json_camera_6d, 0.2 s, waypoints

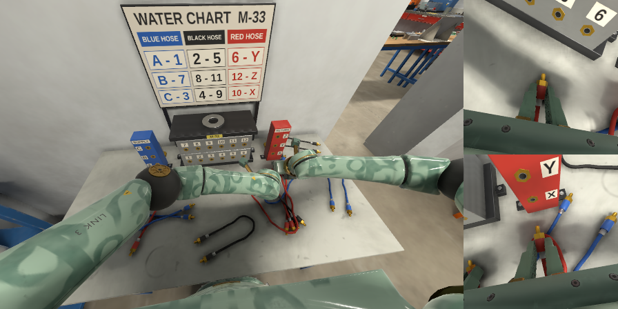R 199 56 655, -8 12 99, 99 -8 9, 14. L 52 113 656, -24 12 96, 91 -31 27, 15. Base. Camera 580, 0 -67 -75
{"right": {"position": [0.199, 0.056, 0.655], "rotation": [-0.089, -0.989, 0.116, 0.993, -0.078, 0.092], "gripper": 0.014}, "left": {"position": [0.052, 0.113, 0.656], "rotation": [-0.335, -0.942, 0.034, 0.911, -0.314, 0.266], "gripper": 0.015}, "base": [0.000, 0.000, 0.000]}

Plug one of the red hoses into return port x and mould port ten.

{"right": {"position": [0.199, 0.056, 0.655], "rotation": [-0.089, -0.989, 0.116, 0.993, -0.078, 0.092], "gripper": 0.000}, "left": {"position": [0.051, 0.110, 0.652], "rotation": [-0.337, -0.941, 0.038, 0.912, -0.316, 0.263], "gripper": 0.000}, "base": [0.000, 0.000, 0.000]}
